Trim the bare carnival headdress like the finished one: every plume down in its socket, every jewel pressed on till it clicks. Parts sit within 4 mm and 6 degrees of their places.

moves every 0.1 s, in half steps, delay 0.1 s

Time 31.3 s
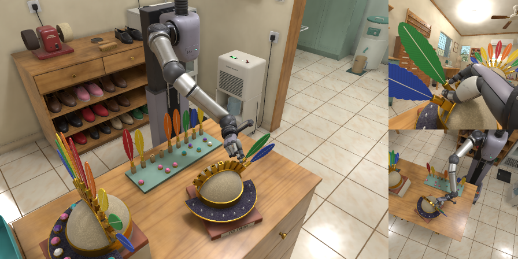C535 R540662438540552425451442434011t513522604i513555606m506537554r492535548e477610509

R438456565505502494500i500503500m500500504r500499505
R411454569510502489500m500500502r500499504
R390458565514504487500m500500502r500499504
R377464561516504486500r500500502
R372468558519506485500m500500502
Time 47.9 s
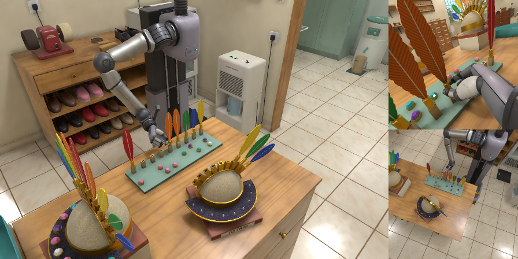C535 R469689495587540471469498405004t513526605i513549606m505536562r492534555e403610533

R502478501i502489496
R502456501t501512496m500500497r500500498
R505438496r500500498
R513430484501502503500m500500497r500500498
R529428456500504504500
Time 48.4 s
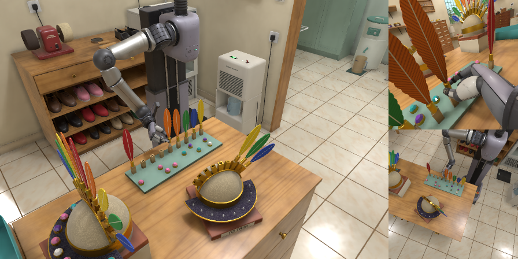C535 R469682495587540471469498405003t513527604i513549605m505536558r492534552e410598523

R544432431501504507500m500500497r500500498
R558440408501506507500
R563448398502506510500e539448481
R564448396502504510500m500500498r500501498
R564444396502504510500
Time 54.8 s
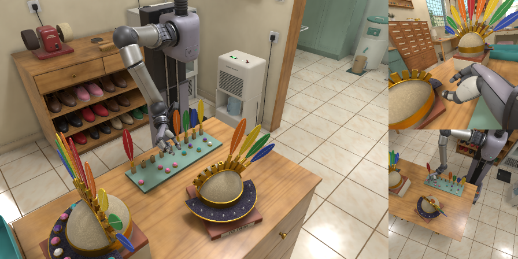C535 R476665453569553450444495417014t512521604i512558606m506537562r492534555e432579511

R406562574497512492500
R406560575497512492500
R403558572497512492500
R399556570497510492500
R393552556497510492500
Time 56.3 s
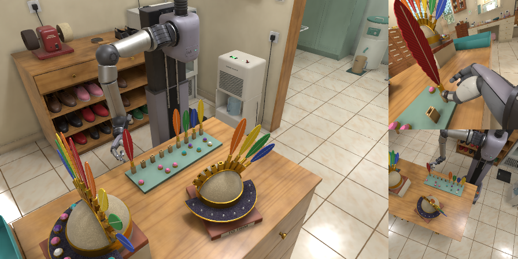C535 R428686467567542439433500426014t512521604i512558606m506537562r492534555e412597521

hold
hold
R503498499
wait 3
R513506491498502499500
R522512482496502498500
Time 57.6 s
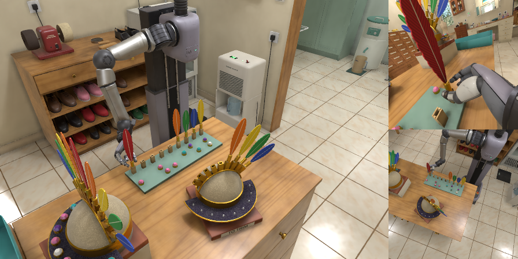C535 R433689463567539437431499427014t512521604i512558606m506537562r492534555e404606530

Rt500504500i501494500
Rt500505500i501493500
Ri501493499
Rt500504500i501493499
Rt500504500i500494500
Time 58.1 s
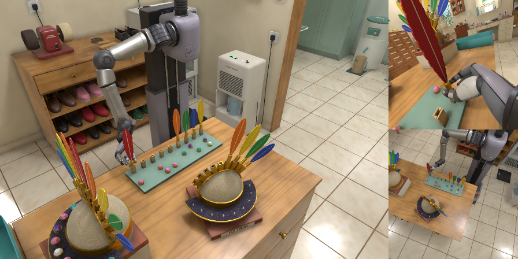C535 R433689462567539437431499427005t513526604i513550605m506537562r492534555e404606530

Rt500500499i500499500
Rt500504498i500496498
Rt501509497i502492496m500500497r500500498
R500494500t501511497i502490496
R499476502r500500498
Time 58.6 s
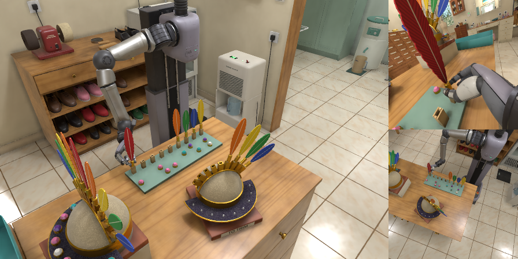C535 R433689462567539437431499427003t513527604i514549605m506537560r492534554e404606529

R504454502m500500497r500500498
R513436496r500500498
R529428488502502501500m500500497r500500498
R553426471502506501500m500500497r500500498
R577428454502510501500
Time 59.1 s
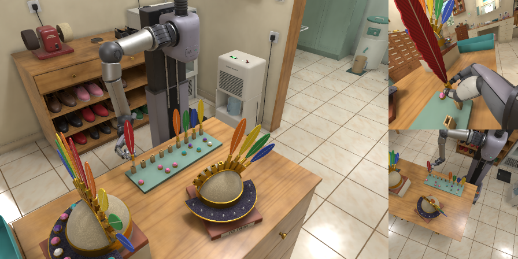C535 R437678461566540436431500428003t512527604i514549605m506537556r492534551e420590515

R599438443502512501500m500500498r500500498
R610448437504512502500
R616454435504510500500m500501498r500501498
R618456436504510500500
R618454436504510500500
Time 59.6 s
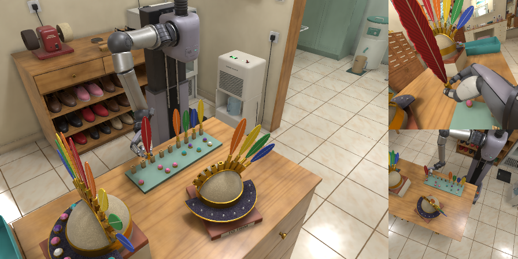C535 R459666447561542432425501434004t512527604i514549605m506538553r492535548e431582511

R618452441504512502500
R620448449504512502500t502510497r500501499
R622446459502512501500
R626450468502514501500
R630452474500516500500
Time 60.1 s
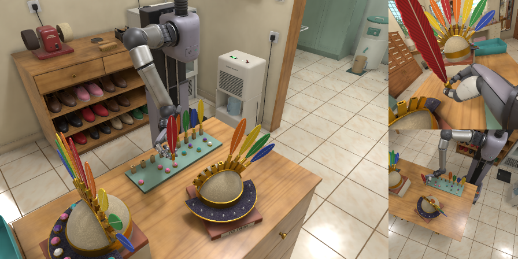C535 R484656436554543428419502441004t513527604i514549605m506538553r492536547e449577507

R633456480500516500500
R632458482497516501500
R626462486497516501500
R617466486497514501500
R598474487497512501500
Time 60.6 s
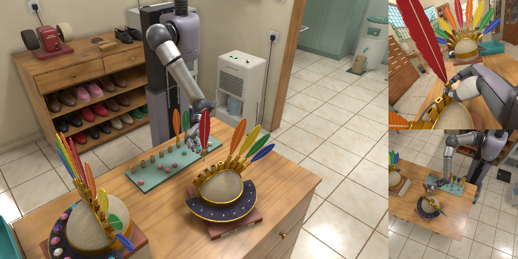C535 R510648431545543422413501451004t513527604i514549605m506538553r492536547e471577508

R577480490497510501500
R546488494
hold
hold
R501496503
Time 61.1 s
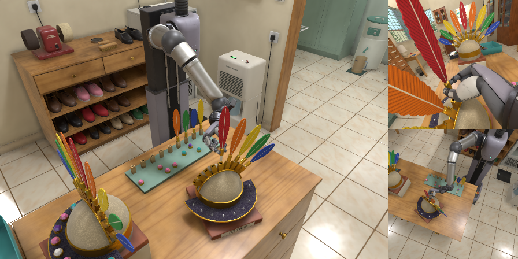C535 R520646429541542419411500455004t513527604i514549605m506538553r492536547e479581510

hold
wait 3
R497496505
hold
hold
hold
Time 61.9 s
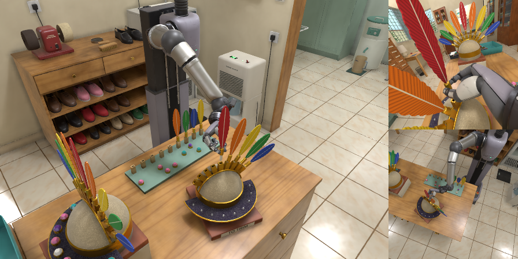C535 R520645430541542419411500454004t513527604i514549605m506538553r492536547e479580510

hold
R500504500502496496500
R498508499505494496500
R498512499
R498514499
R499516502501498498500
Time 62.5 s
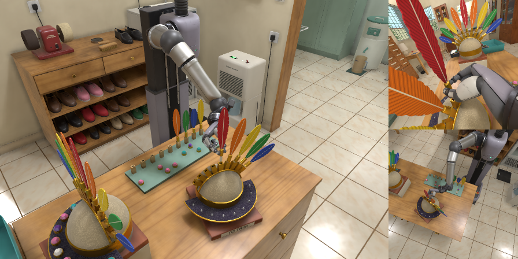C535 R520647429544543421412502452004t513527604i514549605m506538553r492536547e478581509

R501516503
R501518503
R501522503
R501524503
R501524503
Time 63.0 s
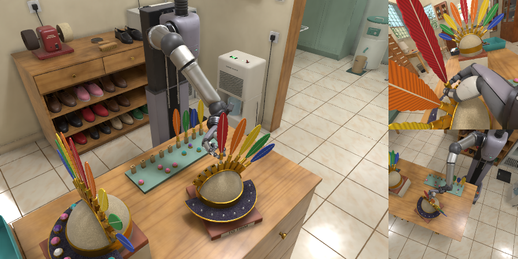C535 R520652429545543422413503452004t513527604i514549605m506538553r492536547e479584509

R501516503
R501508503
hold
hold
hold
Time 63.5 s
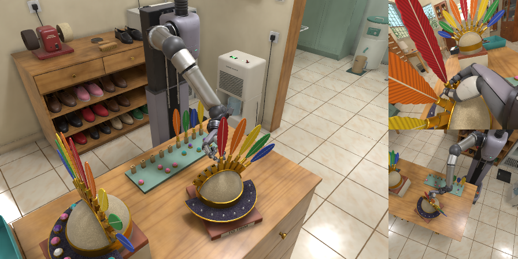C535 R520655429545543422413503452004t513527604i514549605m506538553r492536547e480586509

Rt500505499i500495499
Rt499500500i500499500
Rt500498500i500501500
Rt500497500i500502500
Rt500498500
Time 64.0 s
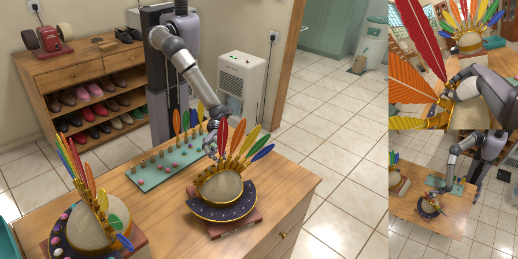C535 R520655429545543422413503452007t513525604i514551605m506538553r492536547e480586509

hold
Rt500501500i500502500m500499502r500499502
Rt500500501i499503500m500498504r500498505
R494492512m500499506r500498506
R485482530t500499500
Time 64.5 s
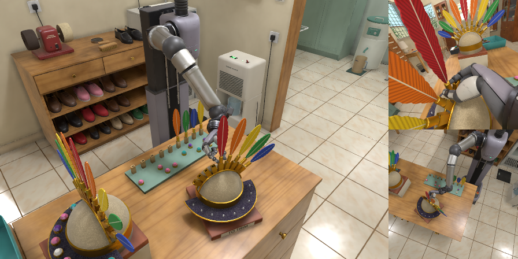C535 R520655429545543422413503451008t513524605i513554605m506536557r492534551e480586509

R468472553t500497500i500504500r500500504
R456464574499502497500m500500502
R443464590500502496500
R435470602502502492500m499500502
R430474608504502488500
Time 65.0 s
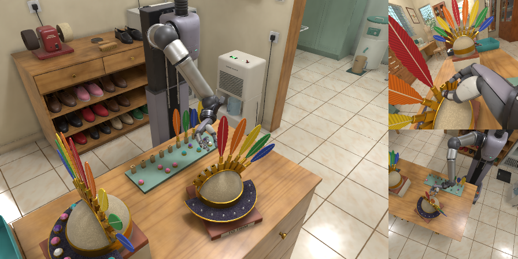C535 R511649444545542422412505452013t513521605i513558605m506536560r492534555e470574509

R429476610502502487500m500500502
R427476609502502487500
R430476608502502487500e436462515
R436478595501502489500
R450480576
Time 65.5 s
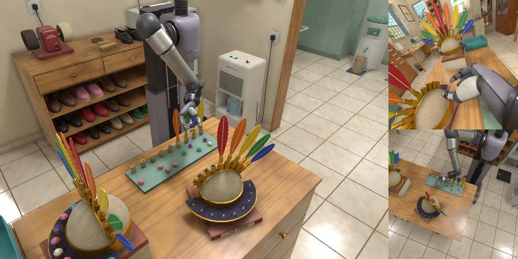C535 R496644466548540422413514453013t513521605i513558605m506536562r492534555e455564512

R467486551500502496500
R484492528
R494496512501500498500
R498498504
hold
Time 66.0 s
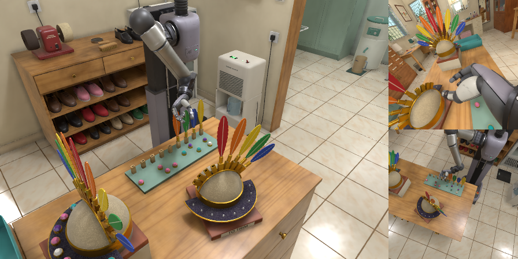C535 R491642473549539422413516453013t513521605i513558605m506536562r492534555e451563513

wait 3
R502500501
hold
hold
R502498501
hold
R502498501
hold
hold
B498495504
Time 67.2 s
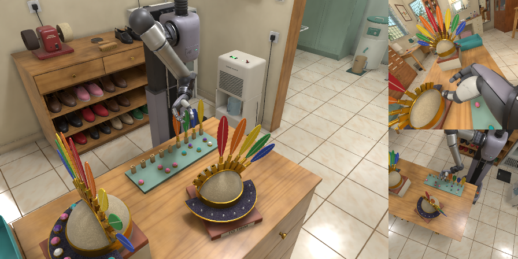C535 R491642472549539422413516453013t513521605i513558605m506536562r492534555e451563513

B495486510
B490475518
B486465525
B483455532
B481448537
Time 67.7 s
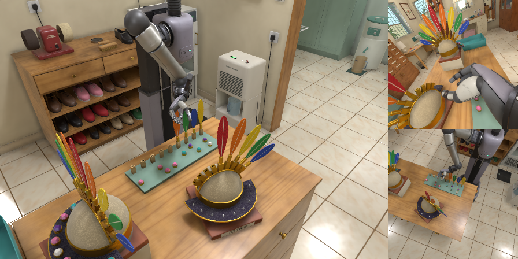C535 R488642468554539426417516447013t513521605i513558605m506536562r492534555e445563506

B479442541
R500500500 B478439543
B477436545
B477436546
B478437545
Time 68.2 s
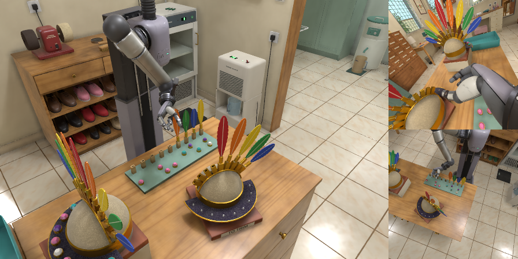C535 R479642458566539435426516435013t513521605i513558605m506536562r492534555e431563488

B479441542
B480446538
B482453534
B485461528
B489470522
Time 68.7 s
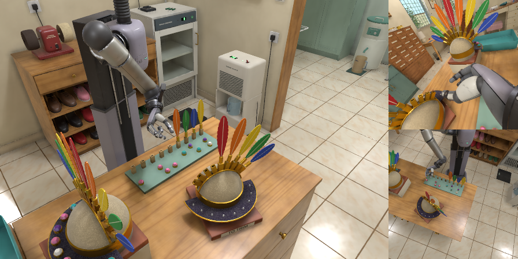C535 R473642448574539445436516425013t513521605i513558605m506536562r492534555e422563471

B493480514
B497491507
hold
hold
hold
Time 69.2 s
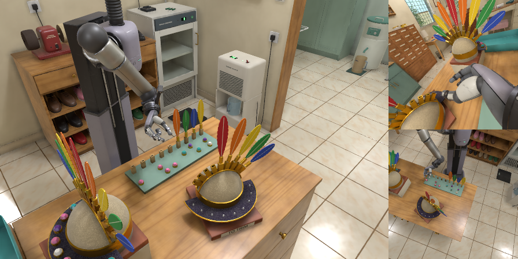C535 R473642446575539447438516423013t513521605i513558605m506536562r492534555e421563468

hold
hold
hold
hold
hold
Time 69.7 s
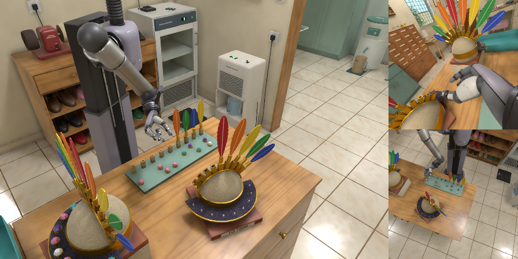C535 R473642446575539447438516423013t513521605i513558605m506536562r492534555e421563468

R500504503
R498514501e500516500
R501528502e498530501
R501544502e497546500
R501556502e502556499
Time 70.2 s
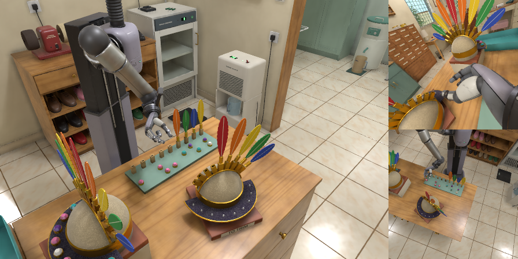C535 R473647446575539447438516423013t513521605i513558605m506536562r492534555e421567468

R500566503e507564496
R500562503e506560498
R500556503e502556499
R500552503e500554500
R498552501e500554500
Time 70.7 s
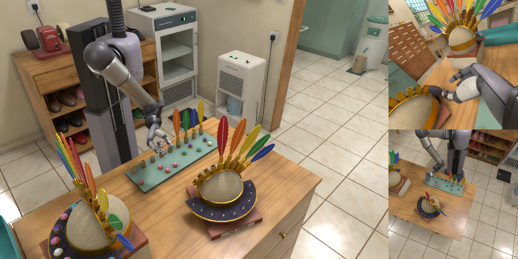C535 R473660446575539447438516423013t513521605i513558605m506536562r492534555e422580468

R498550501e497550500
R500548500e497550500
R500548503e497550500
R500550503e500552500
R500548503e498550501
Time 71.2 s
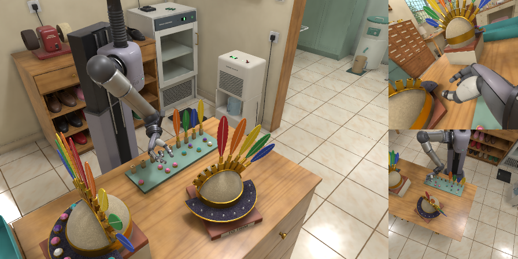C535 R473671446575539447438516423013t513521605i513558605m506536562r492534555e422590467

R501552502e500552500
R501550502e498552501
R501546502e496550501
R500536503e491542502
R500522503e494528502
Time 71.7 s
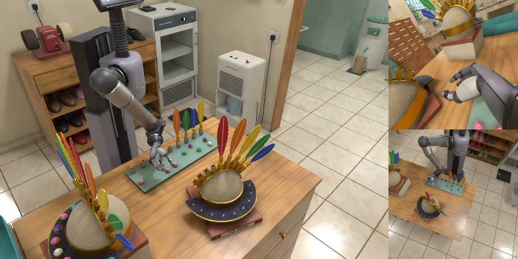C535 R473681446575539447438516423013t513521605i513558605m506536562r492534555e421601468

hold
hold
hold
R500500506500502500500
R493502529500508497500
R486504561500518494500
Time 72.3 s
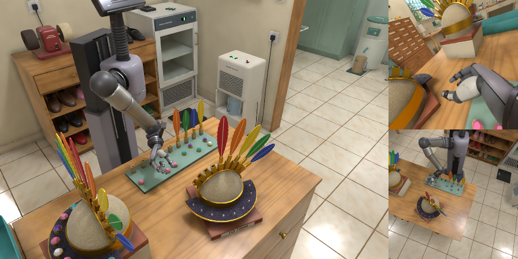C535 R473682446575539446437516424013t513521605i513558605m506536562r492534555e421603468

R482506596500524494500
R482506621499524496500e594530530
R482508633497522500500e623520561
R482510639495518504500e638510588
R482510639496514508500e635502616
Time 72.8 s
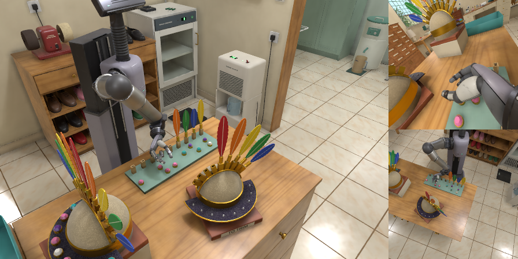C535 R469684467567536435427518434013t513521605i513558605m506536562r492534555e441607476

R484508639499510514500e620496635
R489508638504504520500e596486644
R496508634506496526500e573476648
R511504614506484526500e546474629
R525500591505476525500e525478594
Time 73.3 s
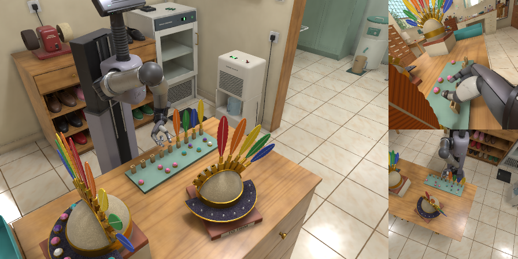C535 R467686496560545433423508437013t513521605i513558605m506536562r492534555e461604505

R536498567501474517500
R537496550495478510500
R526496530
R513498515496494501500
hold
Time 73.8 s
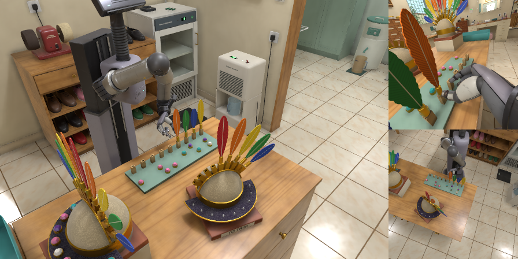C535 R473685508564550442433501426013t513521605i513558605m506536562r492534555e463603514

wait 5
R499500498
hold
hold
hold
R510506494497500500500
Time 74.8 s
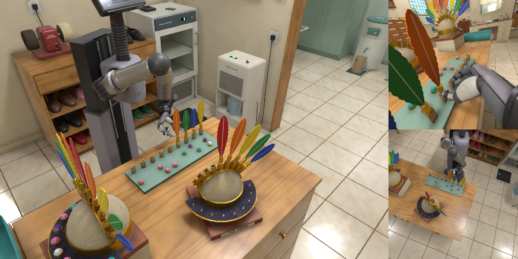C535 R473686508564550442433500426013t513521605i513558605m506536562r492534555e463604514

R521512485496502498500
R527518480497504497500
R526518481497504497500
R517512486497502497500
hold
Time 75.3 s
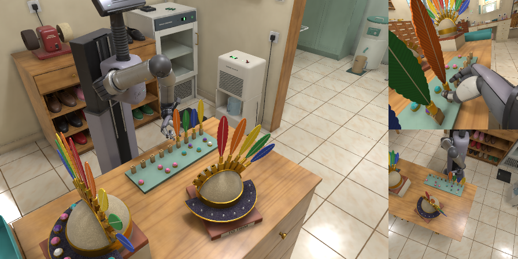C535 R478689504564548440431500427013t513521605i513558605m506536562r492534555e465606514

hold
Rt500505500i500496500
Rt500506500i500495500
Rt500506500i500495500
Rt500506500i500495500
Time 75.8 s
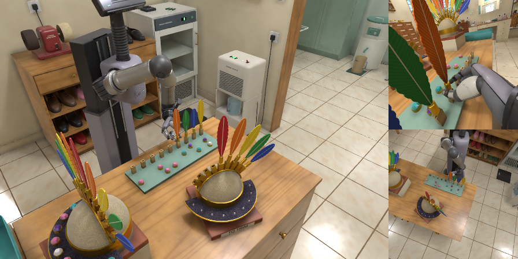C535 R478689504564547440431500427006t513526605i513554605m506536562r492534555e465606514

Rt500505500i500495500
hold
Rt500505498i501495498
Rt501509497i502491497m500500498r500500498
R501496502t501512495i502489495m500500497
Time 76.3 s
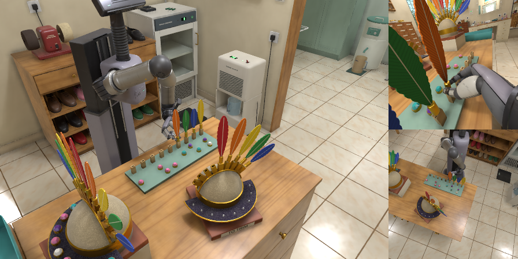C535 R478689504564547440431500427002t513529605i513551605m506536562r492534555e465606514

R500476503i502489496r500500497
R500452500t501512496i502488496m500500497
R499434490502500499500r500500498
R501424473503502497500m500500497r500500498
R506424440507504496500
